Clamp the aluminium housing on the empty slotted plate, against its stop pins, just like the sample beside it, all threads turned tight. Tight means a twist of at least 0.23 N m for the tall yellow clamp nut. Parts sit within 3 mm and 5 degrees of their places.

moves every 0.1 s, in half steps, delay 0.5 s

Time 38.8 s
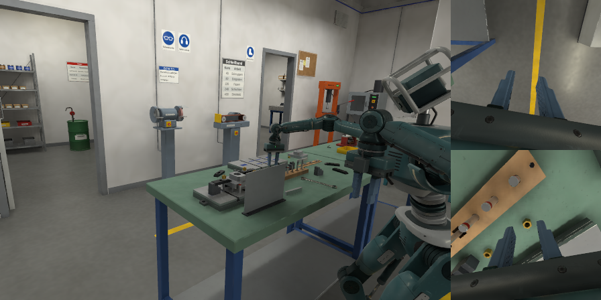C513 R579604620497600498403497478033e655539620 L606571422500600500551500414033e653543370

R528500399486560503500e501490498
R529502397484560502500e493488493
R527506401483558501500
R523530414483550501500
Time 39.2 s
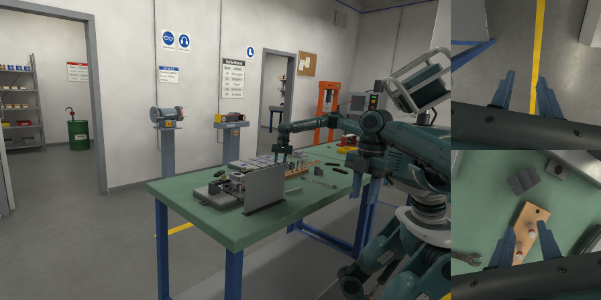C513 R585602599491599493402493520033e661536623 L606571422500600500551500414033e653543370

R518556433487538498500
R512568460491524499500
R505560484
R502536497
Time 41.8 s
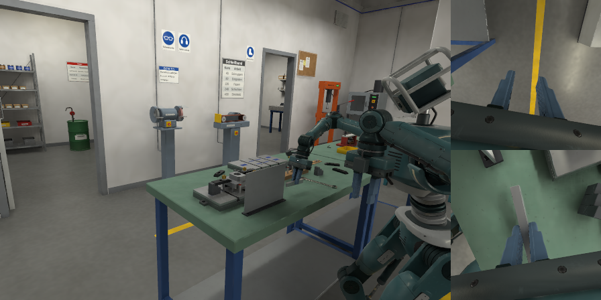C513 R597608565479597485443500582011e660536623 L606571422500600500551500414033e653543370

R515432522498506499500
R507464512
R501486506
hold
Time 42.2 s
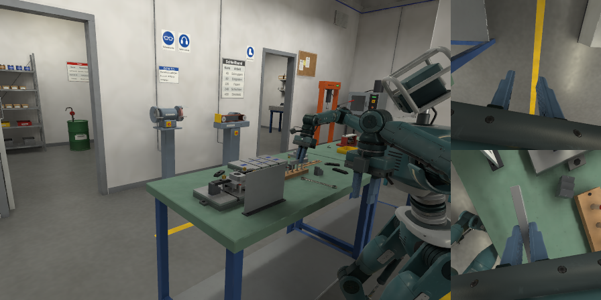C513 R603582573478596485449502586011e673530627 L606571422500600500551500414033e653543370

hold
B501500501
B508502510
B522505526
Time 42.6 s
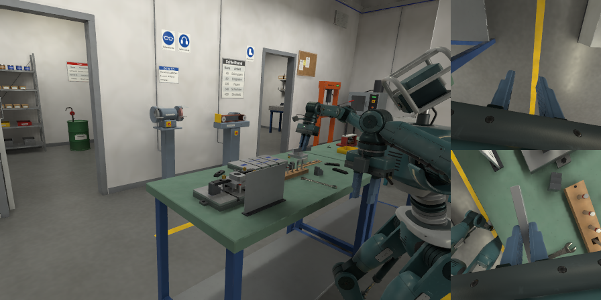C513 R606570576478596485452503587011e678528628 L606571422500600500551500414033e653543370

B537510543
B548514557
B554516564
B555516566
B551514561
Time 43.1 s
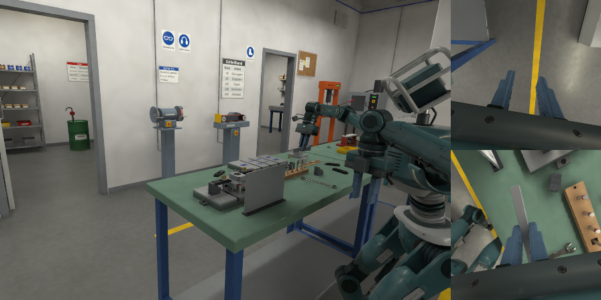C513 R605570576478596485451503587011e676528627 L606571422500600500551500414033e653543369

B542512550
B529508535
B514504517
hold
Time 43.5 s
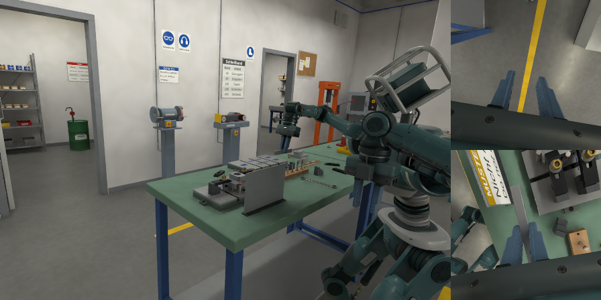C513 R574570557481596481438503578011e637528620 L599571405500600500564500423033e654543361

hold
hold
hold
hold
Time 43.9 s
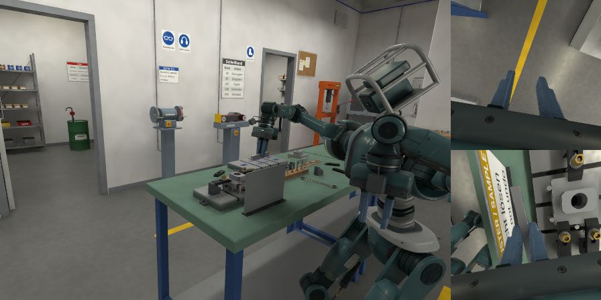C513 R546570534485597479427503568011e600528606 L595571388501600500575500434033e656543353

hold
R504504519501514496500
R507512543499530490500
R512520570499546487500
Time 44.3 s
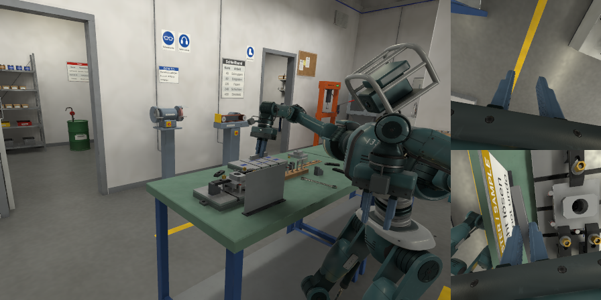C513 R546570534484596478426503568011e599528605 L596571387500600500575500434033e656543352

R514524588499556483500
R516528596500564481500
R514528598502566482500
R514526598504566483500
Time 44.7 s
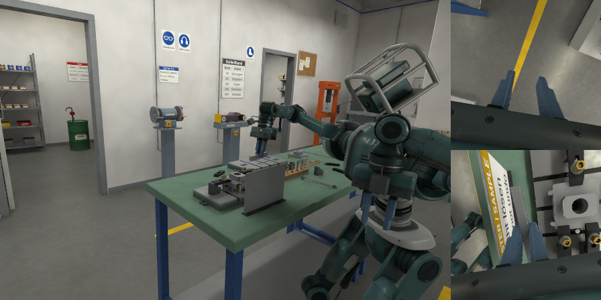C513 R546570534484596479427503568011e600528606 L596571387500600500575500434033e656543352

R516526599504568483500
R516528599504568483500
R516528596504566486500
R514528598506566487500
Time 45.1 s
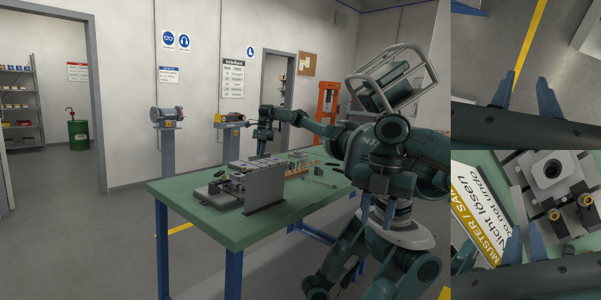C513 R549576552489598483462512592011e609536613 L596571387500600500575500434033e656543352

R514528598508568488500
R514526598508568488500
R514526598509566489500
R514528598511566491500e523524501
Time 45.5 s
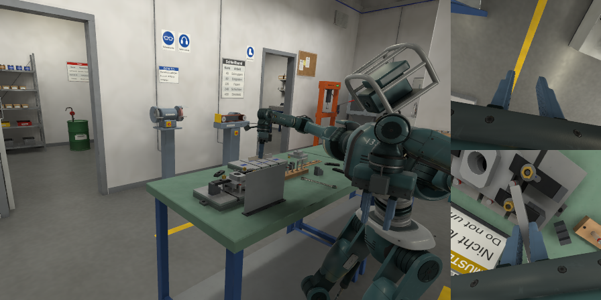C513 R553581571493599488506512599011e619545617 L596571387500600500575500434033e656543352

R514528598510568492500e521524502
R514526598512568493500e516518501
R514526598513566494500
R516526596513566494500
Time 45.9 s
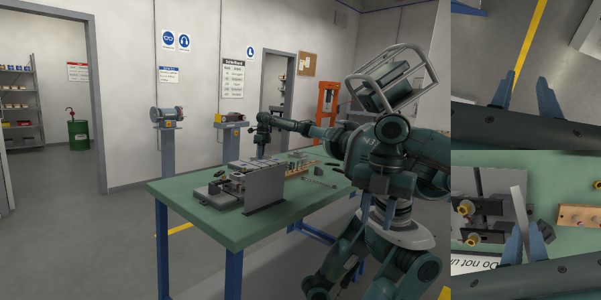C513 R557588594499600494559505581011e627551619 L596571387500600500575500434033e656543352

R514526598514566497500
R513526597516566498500
R512526599516566498500
R512526599517566499500
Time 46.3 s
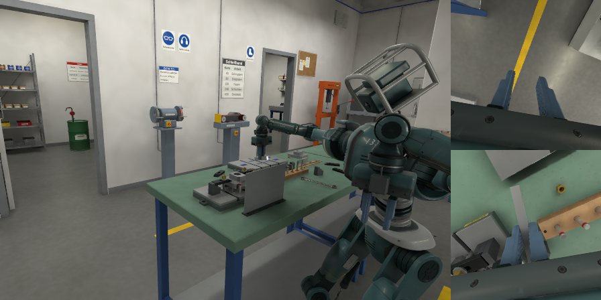C513 R561594615505600500590496542011e631556620 L596571387500600500575500434033e656543352

R513526597519566500500
R513526597519564500500
R512524591519560500500
R510518576516550501500
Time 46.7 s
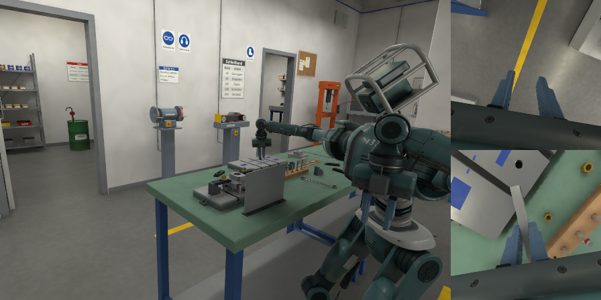C513 R564600633509599505600491500011e633556620 L596571387500600500575500434033e656543352

R505512554512536503500
R501506527508518503500
hold
hold
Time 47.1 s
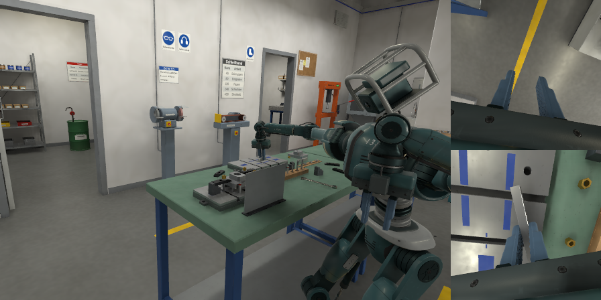C513 R569606657515598512584493447011e629553620 L596571387500600500575500434033e656543352

R498498499
R498500499
R501512496
R502524489499500502500
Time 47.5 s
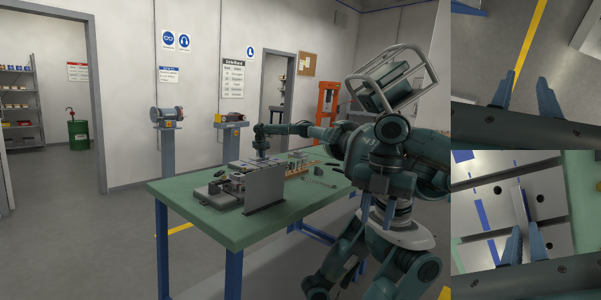C513 R571610669518597516566500425011e623550619 L596571387500600500575500434033e656543352

R503520492
hold
hold
hold
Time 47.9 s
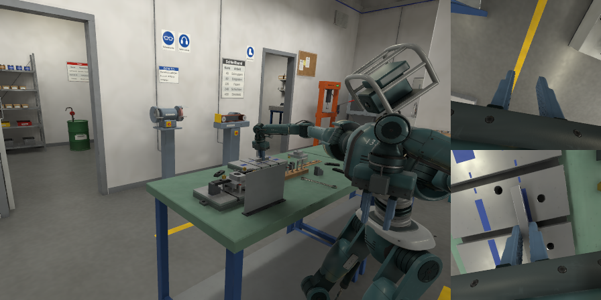C513 R571610669518597516566500425011e623550619 L596571387500600500575500434033e656543352

R499500502500500500500
hold
hold
hold
R500498500
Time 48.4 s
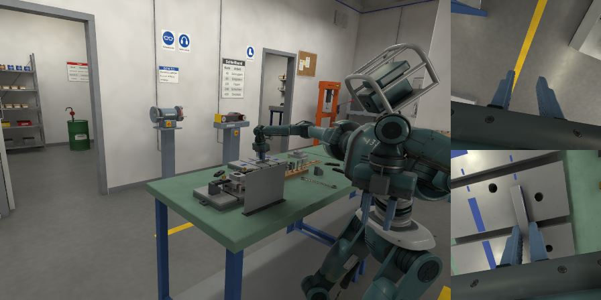C513 R571613668518597517567500425011e624551619 L596571387500600500575500434033e656543352

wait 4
R501502498500500500515
R503504499499500502500
R503506499497502501500
R503506499497502501500
hold
hold
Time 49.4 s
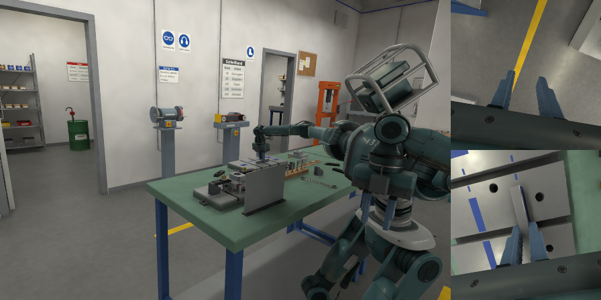C513 R571613668518597517567500425011e624551619 L596571387500600500575500434033e656543352

hold
hold
hold
hold
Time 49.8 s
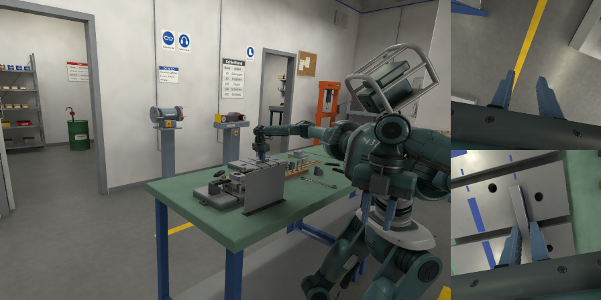C513 R571613668518597516566500425018e624551619 L596571387500600500575500434033e656543352

R500472500
R500444493500498500500
R499426466497488501500
R500424438494478498500
R500436409491468499500
R500454390488462500500
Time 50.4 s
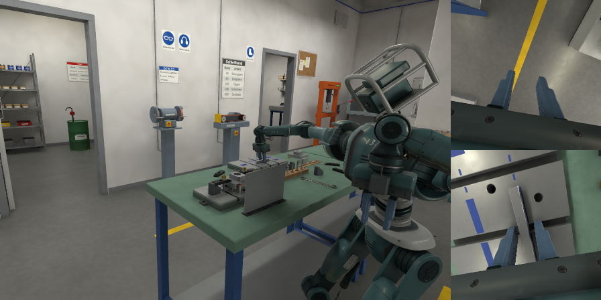C513 R571614668518597515566500425026e624551619 L596571387500600500575500434033e656543352

R500464380488460500500e528518501
R501468379488458500500e519516500
R499468377488458500500
R499468377488458500500
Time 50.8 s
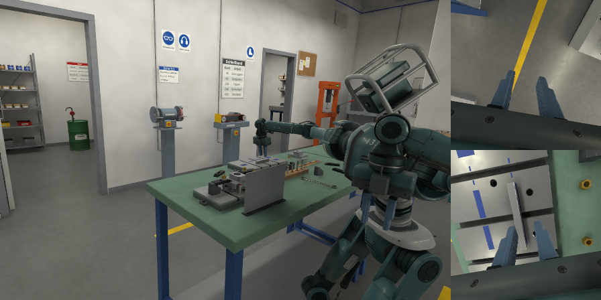C513 R571600661516598515572499431026e629553620 L596571387500600500575500434033e656543352

R501468379488458500500
R501468379487458501500
R499466377487458501500
R498466379489458502500
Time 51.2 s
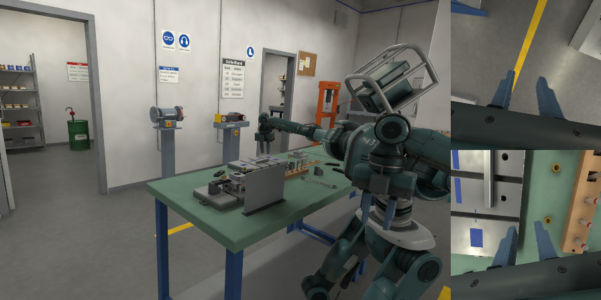C513 R570591637512599512589495454026e635556620 L596571387500600500575500434033e656543352

R499468377492458502500
R499468377491458503500
R499468377491458503500
R501470386492460502500
